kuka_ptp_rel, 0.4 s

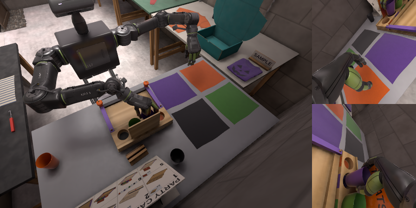R joints 96 16 -88 89 60 -52 19, 575 80 111, 42 -2 -91, 48 85 21, 55, tips 15 11 124, 24 80 125, 6 82 126, -11 43 56, -22 42 50. L joints 81 97 -59 98 106 -76 -18, 385 497 144, 0 0 -100, -93 36 0, 56, tips 15 -11 125, 24 -82 125, 6 -82 125, -10 -41 66, -21 -39 60. Torso joints 240. Base. Camera 882 -80 725, -46 31 -83, 54 84 1

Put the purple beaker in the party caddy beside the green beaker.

R: PTP_REL {A1 -0.19, A2 -0.32, A3 -1.48, A4 0.97, A5 -3.54, A6 -0.48, A7 4.85}
R: GRIP(40.0)
L: PTP_REL {A1 -0.03, A2 0.03, A3 -0.04, A4 0.03, A5 0.01, A6 0.07, A7 -0.01}
L: GRIP(56.1)
